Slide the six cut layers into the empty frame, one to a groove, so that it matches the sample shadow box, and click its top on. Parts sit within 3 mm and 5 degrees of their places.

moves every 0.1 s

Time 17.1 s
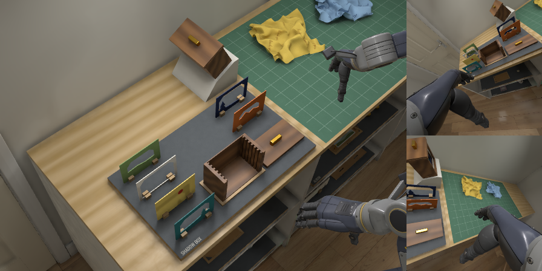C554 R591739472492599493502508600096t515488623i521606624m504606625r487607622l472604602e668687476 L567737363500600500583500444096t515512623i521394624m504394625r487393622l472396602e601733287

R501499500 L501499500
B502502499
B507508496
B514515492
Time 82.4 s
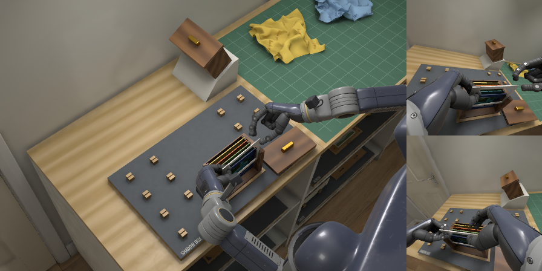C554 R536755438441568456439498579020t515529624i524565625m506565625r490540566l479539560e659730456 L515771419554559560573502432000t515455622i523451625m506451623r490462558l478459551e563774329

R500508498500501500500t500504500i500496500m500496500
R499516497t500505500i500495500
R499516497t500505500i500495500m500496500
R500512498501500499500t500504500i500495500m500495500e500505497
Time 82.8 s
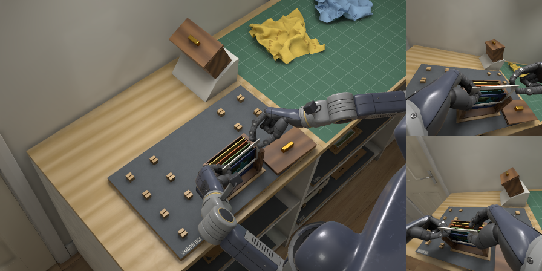C554 R536760437441568456439498579012t515534624i524560625m506561625r490540566l479539560e659734453 L515771419554559560573502432000t515455622i523451625m506451623r490462558l478459551e563774329

R500507499t500504500i500495500e499501500
Rt500504500i500495500m500495500e499501500
Rt500504500i500495500m500495500
R500499498t500504500i500495500m500495500
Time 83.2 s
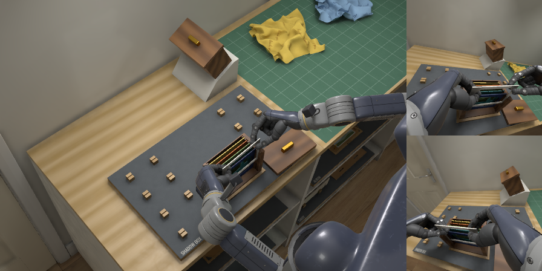C554 R536762437442569457439498580002t515538624i524555626m506555625r490540566l479539560e659735453 L515771419554559560573502432000t515455622i523451625m506451623r490462558l478459551e563774329

Rt500504500m500495500
Rt500501499i499498499m500499499
Rt501509497i498495498m499496498r500500498l500500499
Rt502517493i497491496m499493495r500500497l501500497
Rt502522490i497489495m499490494
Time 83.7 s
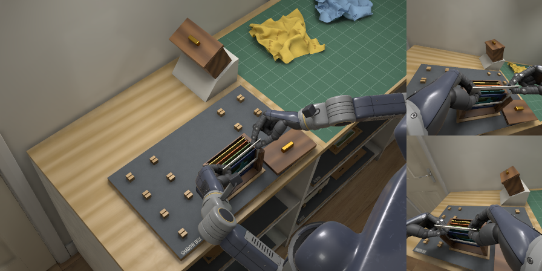C554 R536762437442569457439498580000t515540624i523553626m506553625r490540565l479539559e659735453 L515771419554559560573502432000t515455622i523451625m506451623r490462558l478459551e563774329

Rr500500497
Ri498489495m499490495r500500497l501500497
Rt503520491
Rr500500497
Rr500500497l500500498
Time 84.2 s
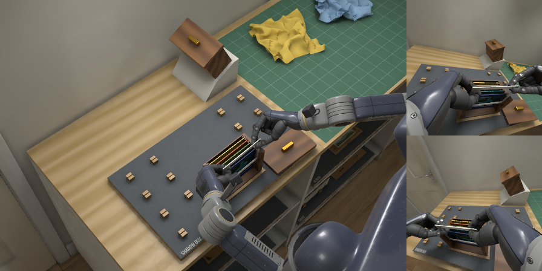C554 R536762437442569457439498580000t515541623i524552625m505553625r490540560l479539554e659735453 L515771419554559560573502432000t515455622i523451625m506451623r490462558l478459551e563774329

hold
R501498500
Rr500501498l500501498
hold
hold
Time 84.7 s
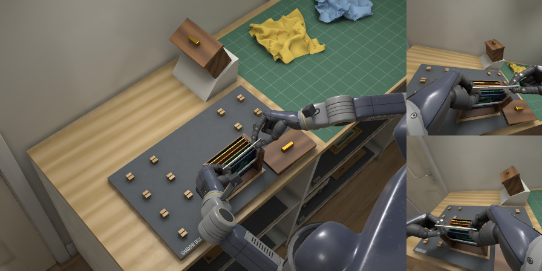C554 R536762437442569457439499579000t515541623i524552625m505553625r491541557l479540552e659735453 L515771419554559560573502432000t515455622i523451625m506451623r490462558l478459551e563774329

Rt502520492r499498501
hold
hold
Rr500499501
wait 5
L500499498t500513503i502488500m500487502r500497507l501502508
L500498498t499519502i502483501m500482502
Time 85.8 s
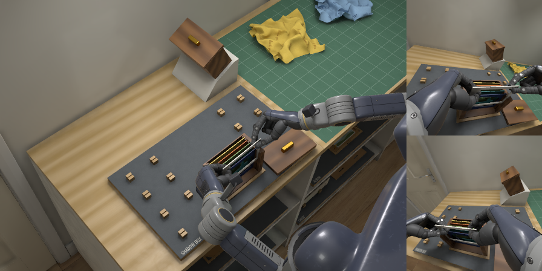C554 R536762437442569457439499579000t515541624i524552625m505553625r490538559l479540552e659735453 L515771419554559560573502432000t516455622i524449625m506449623r490462560l479459552e563774329

Li502485501
Li500490501r500500502
Lt500504500l500500501
L500498498i499499499
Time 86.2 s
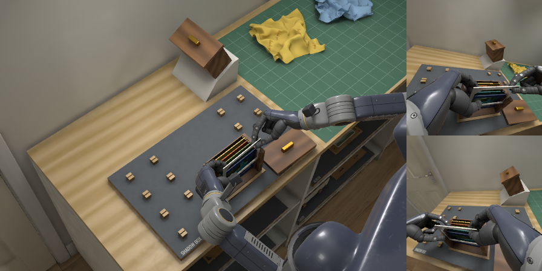C554 R536762438442569457439498580000t515541624i524552625m505553625r490538559l479540551e659735453 L514770419554559560573502432026t515473624i525433626m506433625r491460566l479461559e563774329

L495492494t501499501i499500499m500501500
L489486488
L481483480e454503467
L474484475500501500500e451499464
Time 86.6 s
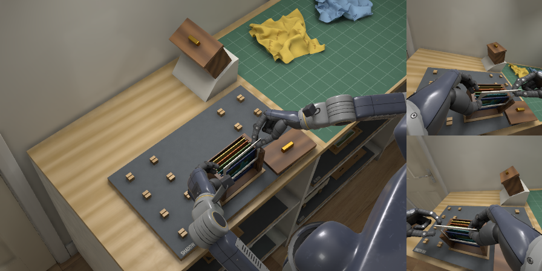C554 R536762438442569457439498580000t515541624i524552625m505553625r490538559l479540552e659735453 L508764413554560559573502432024t515472625i524434625m506434625r491460566l479461559e550775320

L469489470500502501500e460495472
L466496467500503501500e470494477
R500500499 L465500467500503501500e474493479
L467500469500502501500e476492480
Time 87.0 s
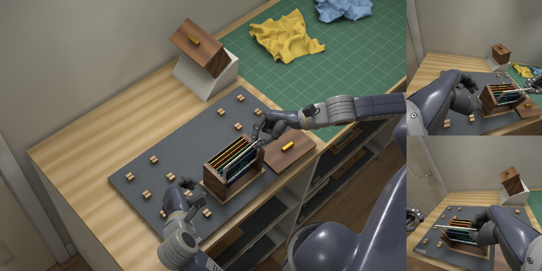C554 R536762438442569457439498580000t515541624i524552625m505553625r490538559l479540552e659735453 L493763399555561557570503429024t515472625i524434625m506434625r491460566l479461559e535773309

L475500475500502501500
L483499483
L492499491
L498500497
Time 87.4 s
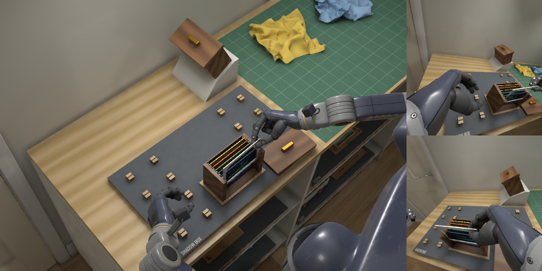C554 R536762438442569457439498580000t515541624i524552625m505553625r490538559l479540552e659735453 L486763393556561556569503428024t515472625i524434625m506434625r491460566l479461559e530770304

hold
hold
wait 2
R502501500499500502500
R503503501498501503500
